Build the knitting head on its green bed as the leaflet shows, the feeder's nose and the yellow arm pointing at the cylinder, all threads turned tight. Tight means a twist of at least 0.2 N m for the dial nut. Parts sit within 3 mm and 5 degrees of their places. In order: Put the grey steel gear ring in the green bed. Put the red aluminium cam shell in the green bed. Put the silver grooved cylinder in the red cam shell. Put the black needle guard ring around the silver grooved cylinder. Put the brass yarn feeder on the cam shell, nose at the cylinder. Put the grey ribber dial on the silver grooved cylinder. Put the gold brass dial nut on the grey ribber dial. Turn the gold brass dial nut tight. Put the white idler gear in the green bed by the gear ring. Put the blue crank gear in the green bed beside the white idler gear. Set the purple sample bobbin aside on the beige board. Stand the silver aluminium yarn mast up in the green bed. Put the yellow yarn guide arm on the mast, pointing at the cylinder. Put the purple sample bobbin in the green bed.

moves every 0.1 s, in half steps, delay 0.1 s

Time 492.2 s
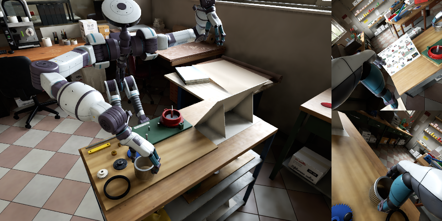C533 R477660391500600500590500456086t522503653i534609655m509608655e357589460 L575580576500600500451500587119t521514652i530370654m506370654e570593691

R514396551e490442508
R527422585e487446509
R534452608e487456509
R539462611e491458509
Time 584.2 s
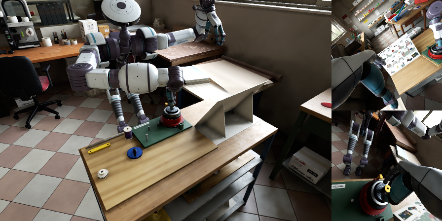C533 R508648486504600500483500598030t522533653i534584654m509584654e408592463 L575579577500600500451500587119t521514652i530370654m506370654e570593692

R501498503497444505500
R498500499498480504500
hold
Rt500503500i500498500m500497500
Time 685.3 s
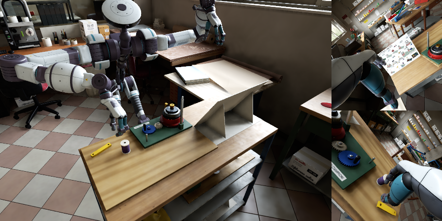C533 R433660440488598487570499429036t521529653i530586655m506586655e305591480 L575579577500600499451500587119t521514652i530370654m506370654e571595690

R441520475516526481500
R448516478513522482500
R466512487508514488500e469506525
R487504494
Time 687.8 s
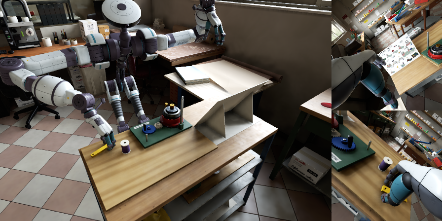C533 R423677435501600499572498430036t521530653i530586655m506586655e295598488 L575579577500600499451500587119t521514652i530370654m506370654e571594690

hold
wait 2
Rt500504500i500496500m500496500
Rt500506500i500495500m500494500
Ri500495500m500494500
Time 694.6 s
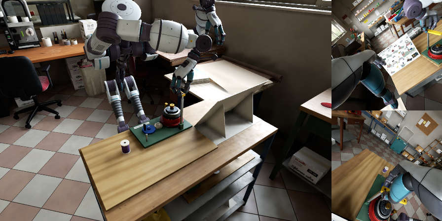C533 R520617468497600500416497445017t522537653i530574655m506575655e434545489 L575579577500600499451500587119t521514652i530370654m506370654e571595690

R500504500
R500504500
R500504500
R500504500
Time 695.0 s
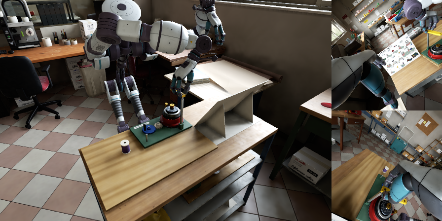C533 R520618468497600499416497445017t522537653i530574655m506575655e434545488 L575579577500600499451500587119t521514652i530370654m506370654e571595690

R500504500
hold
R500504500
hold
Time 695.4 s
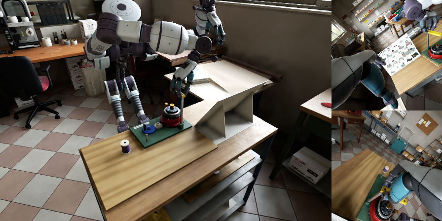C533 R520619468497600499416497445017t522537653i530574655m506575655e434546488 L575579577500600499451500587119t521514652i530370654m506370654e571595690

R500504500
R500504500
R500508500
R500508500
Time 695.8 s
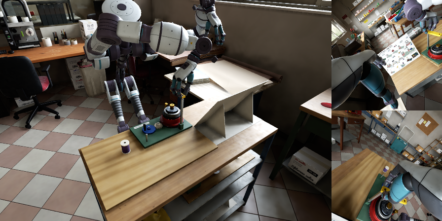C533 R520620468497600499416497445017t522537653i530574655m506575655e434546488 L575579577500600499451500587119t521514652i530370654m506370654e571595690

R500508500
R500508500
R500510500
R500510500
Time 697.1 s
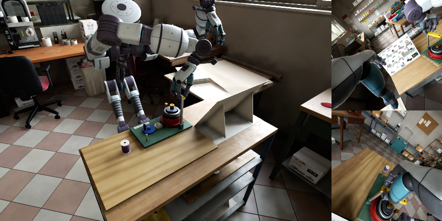C533 R520622468497600499416497445017t522537653i530574655m506575655e434548487 L575579577500600499451500587119t521514652i530370654m506370654e571595690

Rt500499500i500501500m500501500
Ri500501500
Ri500501500m500501500
Rt500499500i500502500m500502500
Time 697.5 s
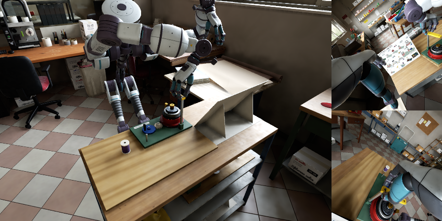C533 R520622468497600499416497445020t521535653i530576655m506576655e434548487 L575579577500600499451500587119t521514652i530370654m506370654e571595690

Rt500496500i500505500m500505500
Rt500492500i500510500m500509500
Rt500494500
Rt500498500m500505499
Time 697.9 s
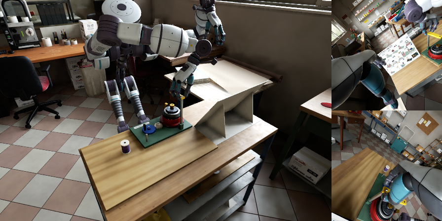C533 R520622468497600499416497445033t521530653i530583655m506583655e434548487 L575579577500600499451500587119t521514652i530370654m506370654e571595690

Rt500501500
hold
R500492500
R500474500
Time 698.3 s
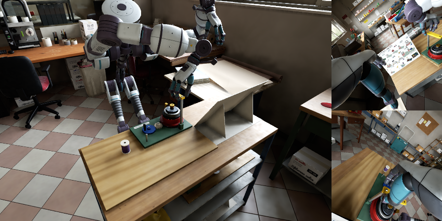C533 R520622468497600499416497445036t521529653i530586655m506586654e434547487 L575579577500600499451500587119t521514652i530370654m506370654e571595690

R500452500
R502434501
R502430501e499470517
R502440501e501472518
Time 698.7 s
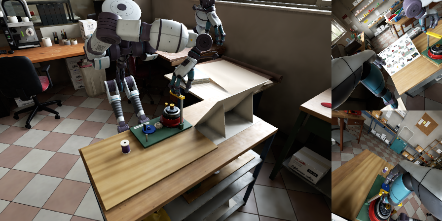C533 R520612468497600499416497445036t521530653i530586655m506587654e433543490 L575579577500600499451500587119t521514652i530370654m506370654e571594690

R502460501e500480513
R502484501
hold
R501500498
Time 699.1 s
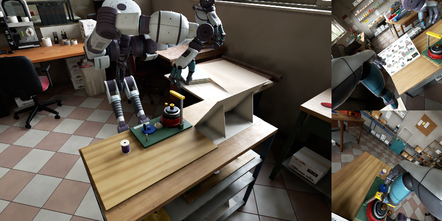C533 R521605468497600500416497445036t521530653i530586655m506587654e433540491 L575579577500600499451500587119t521514652i530370654m506370654e571594690

hold
Rt500499500i500501500
Rt500491501i501511502m500506501
Rt500477502i502527502m501520502
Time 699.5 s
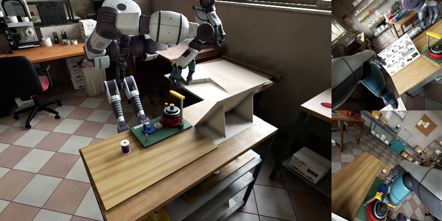C533 R521605468497600499416497445041t521527654i530590656m506588654e433540492 L575579577500600499451500587119t521514652i530370654m506370654e571594690

Rt500466500i503532500m502527503
Rt500468497i502527497m503529500
Rt500479497m502525498
Rt500490498i501508498
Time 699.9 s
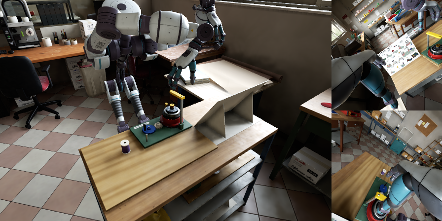C533 R521605468497600499416497445114t521490653i533625655m509623656e433540492 L575579577500600499451500587119t521514652i530370654m506370654e571594690

Ri501505499
hold
R491506496500494500500t500503501i500494501m500497500
R475516486500482500500t500507501i500489501m500494499
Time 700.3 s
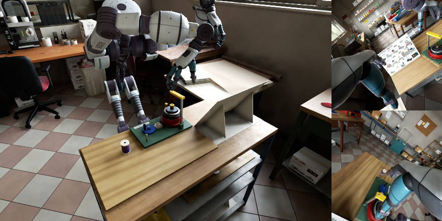C533 R520605468497600499417497444119t521487652i534628654m509629655e433540491 L575579577500600499451500587119t521514652i530370654m506370654e571594690

R460526477500472500500t500510501i500488500m500491499
R449530472501464498500t500510501i500490500m500490500
R445534470501462498500t500510500i500491500m500489501e418494462
R445534470501460498500t500510500i500490500m500489500e419496465
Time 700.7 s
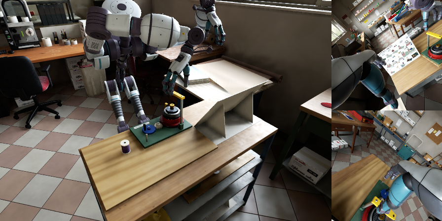C533 R511611462498600499432498426094t521500654i534612655m509617655e419539484 L575579577500600499451500587119t521514652i530370654m506370654e571594690

R447536471500460500500t500510500i500490500m500489500e417500466
R448534469500460500500t500510500i500489500m500490500e413508464
R448534469501462498500t500510500i500495500m500490500e413508469
R446536469501462498500t500509500i500495500m500495500
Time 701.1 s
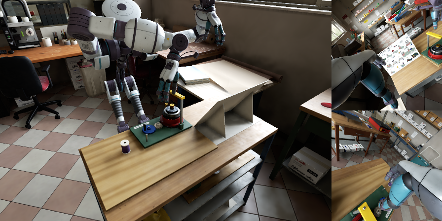C533 R500618456498600499456498410068t521513654i534600655m509603655e401540477 L575579577500600499451500587119t521514652i530370654m506370654e571595690

R445534470500460500500t500502500m500495500
R447536471500460500500t500502500m500496500
R447536471501460498500t500499500m500499500
R448536469503462499500t500505500i500497500m500499500e398558464
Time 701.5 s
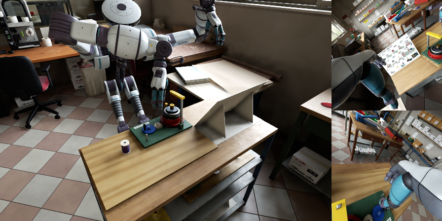C533 R490626450498600498483498401061t521516654i534598655m509598655e383544472 L575579577500600499451501587119t521514652i530370654m506370654e571595690

R446534469503462499500t500501500i500499500
R444536468501462498500t500502500i500499500m500498500
R446536469501460498500i500501500m500499500
R445536470500460500500
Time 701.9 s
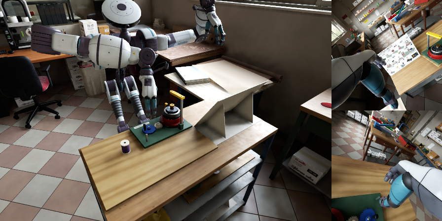C533 R479633444499600499511499401058t521519654i534596655m509597655e363555467 L575579576500600499451500587119t521514652i530370654m506370654e571594690

R447536471500460500500e404534502
R446534469501462498500
R446534469501462498500
R444536468501462498500
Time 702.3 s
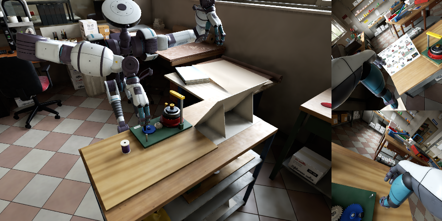C533 R468640438499600499538499408058t521519654i534597655m509597655e344563468 L575579577500600499451501587119t521514652i530370654m506370654e571595690

R446536469503460499500
R446536469503460499500e424538518
R448534469501460498500e429532520
R448534469501462498500
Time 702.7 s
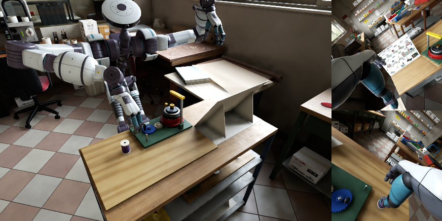C533 R457648432499600499563500422058t521519654i534597655m509597655e328571471 L575579577500600499451501587119t521514652i530370654m506370654e571595690

R448534469501464498500
R452534471502466501500
R463526476502472501500
hold
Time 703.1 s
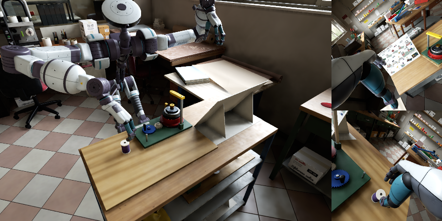C533 R448654426499600500580500440058t521519654i534597655m509597655e318578474 L575579577500600499451501587119t521514652i530370654m506370654e571594690

R495502497
hold
hold
hold
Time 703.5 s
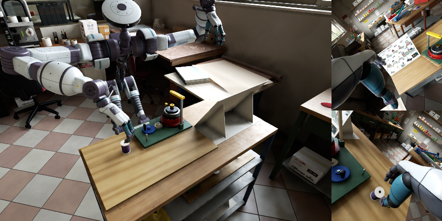C533 R447654426499600500580500441058t521519654i534597655m509597655e318578475 L575579577500600499451500587119t521514652i530370654m506370654e571594690

R504518502
R506536505500498500500e510508493
R506550505e510508493
R505550503
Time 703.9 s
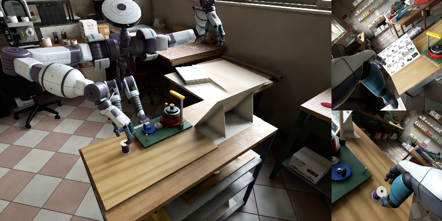C533 R448660427499600500581501441058t521519654i534597655m509597655e319579474 L575579577500600499451500587119t521514652i530370654m506370654e571595690

R502546501
R500534500
R497520501
hold
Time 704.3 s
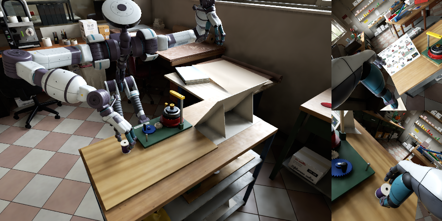C533 R448667427499600500581500441058t521519654i534597655m509597655e320582473 L575579577500600499451500587119t521514652i530370654m506370654e571595690

hold
Rt500502500i500498500m500498500
Rt500505500i500495500m500495500
Ri500495500
Rt500505500i500494500m501495500
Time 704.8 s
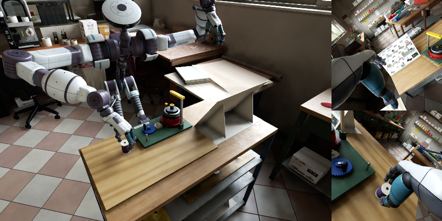C533 R448667427499600500581500441051t521522654i534594655m509594655e320582473 L575579577500600499451500587119t521514652i530370654m506370654e571595690

Rt500505500i500494500m501495500
Ri500494500m500495500
Rt500505500i500494500m500495500
Rt500505500i500494500m500495500
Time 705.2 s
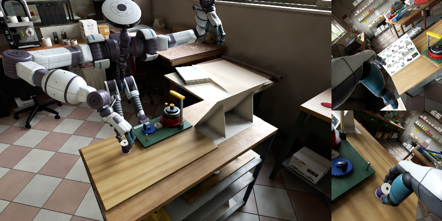C533 R448667427499600500581500441039t522527654i534586655m509588655e320582473 L575579577500600499451500587119t521514652i530370654m506370654e571595690

Rt500505500i500494500m500495500
Rt500503499i500498499m500499499
Rt500509498i499496499m500497499
Rt501514497i499494498m500495498
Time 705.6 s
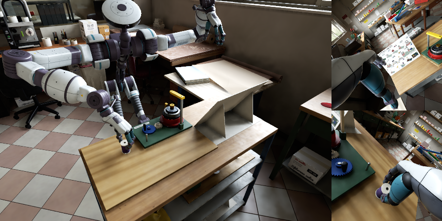C533 R448667427499600500581500441035t521529654i534583655m509585654e320582473 L575579577500600499451500587119t521514652i530370654m506370654e571595690

Rt501515496i499493498m499494498
Rt501516497i499492498m499493498
Rt501515497
Ri499491498
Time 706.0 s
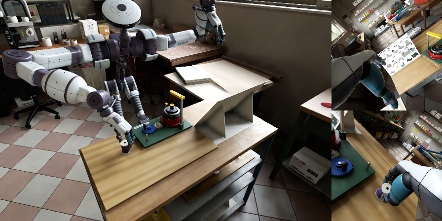C533 R448667427499600500581500441033t521530653i534583655m509585654e320582473 L575579577500600499451500587119t521514652i530370654m506370654e571595690

Rm500493498
R500496500
R500478500
R504454502e496482505
R516432508e503470503
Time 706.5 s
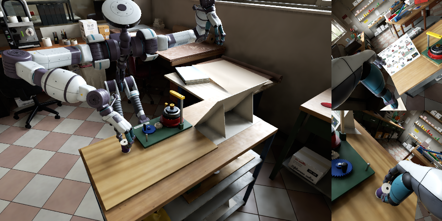C533 R448663427499600500581500441033t521530653i534583655m509585654e319581473 L575579576500600500451500587119t521514652i530370654m506370654e571595690

R533424515e519464498
R558436531e541464488
R584446543e562460480
R596458551500500500500e579458477
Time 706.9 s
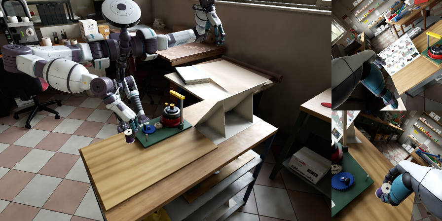C533 R459650433500600500581500441033t521530653i534583655m509585654e327573471 L575579577500600499451500587119t521514652i530370654m506370654e571594690

R595462548
R571486537
R542516524
R516522509
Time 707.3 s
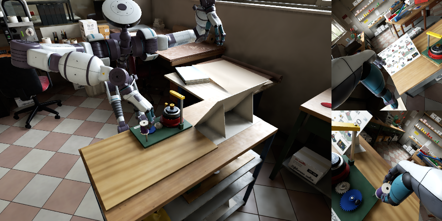C533 R474647441499600500581500441033t521530653i534583655m509585654e340569467 L575579577500600499451500587119t521514652i530370654m506370654e571595690

R504510502
hold
hold
hold
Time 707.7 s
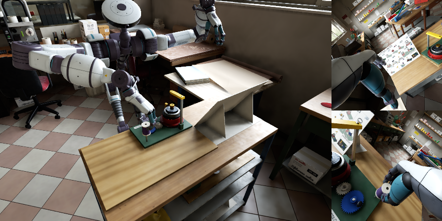C533 R474648441500600500581500441033t521530653i534583655m509585654e340570467 L575579577500600499451500587119t521514652i530370654m506370654e571595690

R499504502
R498508504
R497512503498500499500
R497512501t503515497
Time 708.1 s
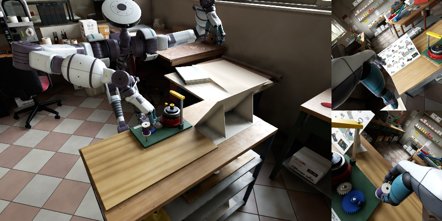C533 R474650441500600499581500441033t521530653i534583655m509585654e340571467 L575579577500600499451500587119t521514652i530370654m506370654e571595690

R500512500
R500510500
R500512500e504496500
R500512500e504496500
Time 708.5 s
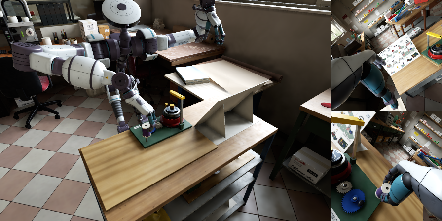C533 R474652441500600499581499441033t522530653i534583655m509584654e340571467 L575579577500600499451500587119t521514652i530370654m506370654e571595690

R500510500e507500499
R500512500e505504498
R500512500e505504498
R500512500e503510497
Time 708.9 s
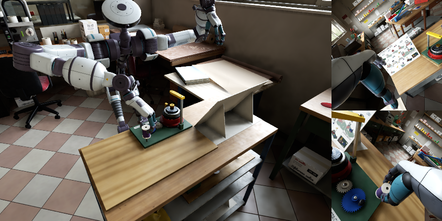C533 R474654441500600499581499441033t522530653i534583655m509584654e341571466 L575579577500600499451500587119t521514652i530370654m506370654e571594690

R500512500
R500512500
R500512500
R500512500t501515497
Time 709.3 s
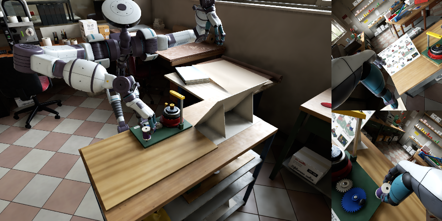C533 R474657441500600499581499441033t522530653i534583655m509584654e341573466 L575579577500600499451500587119t521514652i530370654m506370654e571595690

R500512500
R500512500
R500512500
R500512500
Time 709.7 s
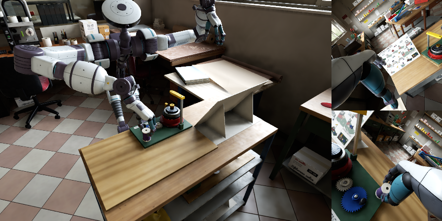C533 R474659441500600499581499441033t522530653i534583655m509584654e341575465 L575579577500600499451500587119t521514652i530370654m506370654e571595690

R500512500
R500512500
R500512500
R500512500
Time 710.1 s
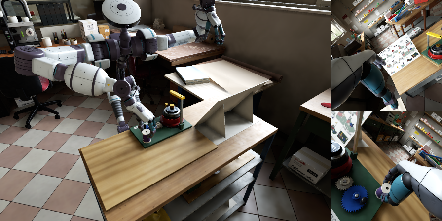C533 R474662441500600499581499441033t522530653i534583655m509584654e341576465 L575579577500600499451500587119t521514652i530370654m506370654e571595690

R500510500
R500510500
Re504496500
R500500500
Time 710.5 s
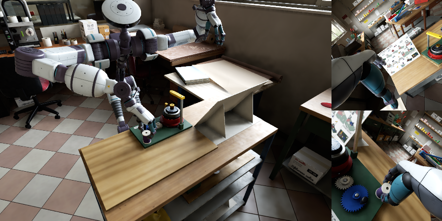C533 R474663441500600499581499441033t522530653i534583655m509584654e342576465 L575579577500600499451501587119t521514652i530370654m506370654e571595690

Re500500500
hold
hold
hold
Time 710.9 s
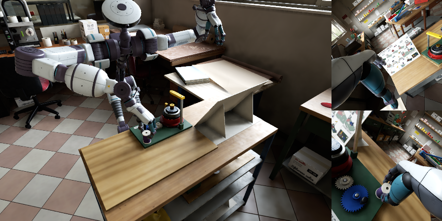C533 R474663441500600499581499441033t522530653i534583655m509584654e342576465 L575579577500600499451500587119t521514652i530370654m506370654e571594690

hold
Rt500511498i499494499m500495499
Rt500504499i500498499m500498499
Rt500499500i500501500m500501500
hold
Rt500499500i500501500m500501500
Ri500501500m500501500
Rt500497500i500503500m500503500
Rt500494500i500507500m500507500
Rt500496500m500505500
